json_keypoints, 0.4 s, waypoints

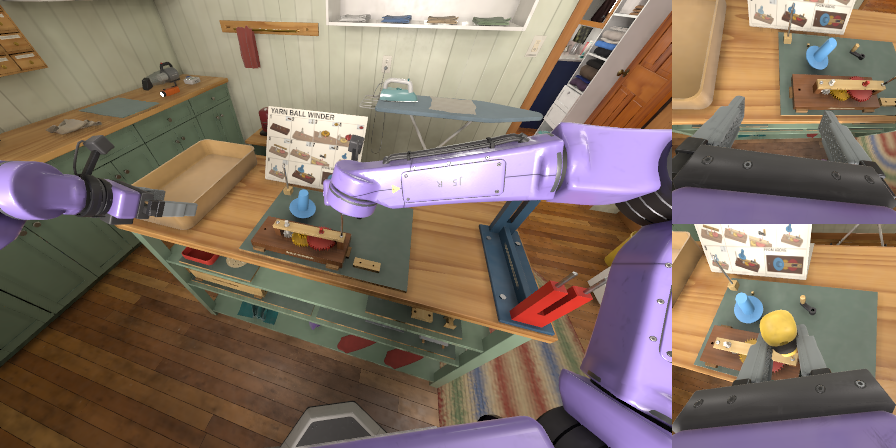R 559 -73 251, 75 -2 -66, -3 -100 0, 33. L 552 312 266, 63 -38 -67, -53 -85 -1, 94. Base. Head -6 46. Camera 131 -9 593, 69 -7 -72, -11 -99 0
{"right": {"points": [468.8, -70.1, 329.5, 560.0, -46.5, 250.7, 558.4, -99.0, 250.6]}, "left": {"points": [476.3, 358.0, 346.8, 522.5, 263.5, 265.7, 582.4, 360.5, 266.9]}, "base": [0.0, 0.0, 0.000], "head": [-0.108, 0.800]}

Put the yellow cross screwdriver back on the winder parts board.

{"right": {"points": [468.6, -69.6, 337.9, 559.2, -62.5, 258.9, 558.7, -82.5, 259.0]}, "left": {"points": [475.4, 358.2, 347.2, 521.7, 263.6, 266.1, 581.6, 360.6, 267.3]}, "base": [-0.1, 0.0, 0.000]}
